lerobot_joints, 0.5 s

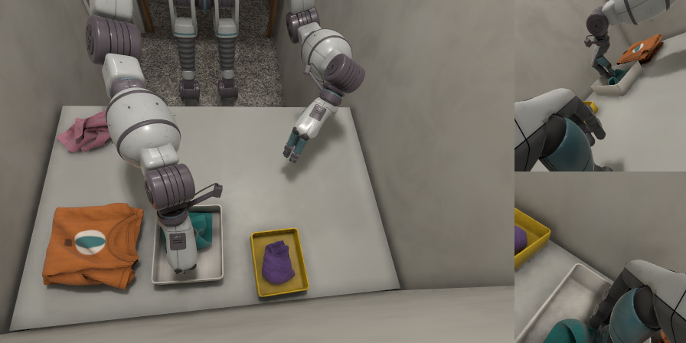R joints 59 8 -30 56 13 -67 26, 913 -107 49, -8 0 -100, 99 -7 -8, 0, tips 13 45 153, 30 59 153, 6 68 156. L joints 19 19 2 109 47 -73 -31, 646 228 98, 19 -15 -97, -77 60 -24, 44, tips 21 -26 153, 30 -90 154, 6 -90 154. Torso joints 550. Base. Camera 1035 -42 822, -40 18 -90, 14 98 13
{"right_j1.pos": 58.6, "right_j2.pos": 7.5, "right_j3.pos": -30.4, "right_j4.pos": 55.6, "right_j5.pos": 12.7, "right_j6.pos": -66.7, "right_j7.pos": 25.9, "right_grip.pos": 0, "right_thumb_x.pos": 13.1, "right_thumb_y.pos": 45.4, "right_thumb_z.pos": 152.7, "right_index_x.pos": 30.1, "right_index_y.pos": 59.0, "right_index_z.pos": 153.3, "right_middle_x.pos": 6.4, "right_middle_y.pos": 67.7, "right_middle_z.pos": 156.3, "left_j1.pos": 19.2, "left_j2.pos": 18.8, "left_j3.pos": 2.0, "left_j4.pos": 108.8, "left_j5.pos": 47.0, "left_j6.pos": -72.6, "left_j7.pos": -31.0, "left_grip.pos": 37, "left_thumb_x.pos": 21.1, "left_thumb_y.pos": -25.8, "left_thumb_z.pos": 153.4, "left_index_x.pos": 30.1, "left_index_y.pos": -90.3, "left_index_z.pos": 154.2, "left_middle_x.pos": 5.8, "left_middle_y.pos": -90.2, "left_middle_z.pos": 154.3, "t1.pos": 550.1, "forward.pos": 0.0, "left.pos": 0.0, "turn_left.pos": 0.0}

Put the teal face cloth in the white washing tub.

{"right_j1.pos": 58.7, "right_j2.pos": 7.4, "right_j3.pos": -30.4, "right_j4.pos": 55.1, "right_j5.pos": 12.7, "right_j6.pos": -66.3, "right_j7.pos": 25.9, "right_grip.pos": 0, "right_thumb_x.pos": 24.1, "right_thumb_y.pos": 74.4, "right_thumb_z.pos": 142.1, "right_index_x.pos": 28.7, "right_index_y.pos": 45.3, "right_index_z.pos": 146.3, "right_middle_x.pos": 6.5, "right_middle_y.pos": 54.2, "right_middle_z.pos": 149.6, "left_j1.pos": 19.2, "left_j2.pos": 18.8, "left_j3.pos": 2.0, "left_j4.pos": 108.8, "left_j5.pos": 47.0, "left_j6.pos": -72.6, "left_j7.pos": -31.0, "left_grip.pos": 37, "left_thumb_x.pos": 21.1, "left_thumb_y.pos": -25.5, "left_thumb_z.pos": 153.5, "left_index_x.pos": 30.1, "left_index_y.pos": -90.1, "left_index_z.pos": 154.2, "left_middle_x.pos": 5.8, "left_middle_y.pos": -90.9, "left_middle_z.pos": 154.4, "t1.pos": 550.1, "forward.pos": -0.1, "left.pos": 0.0, "turn_left.pos": 0.0}
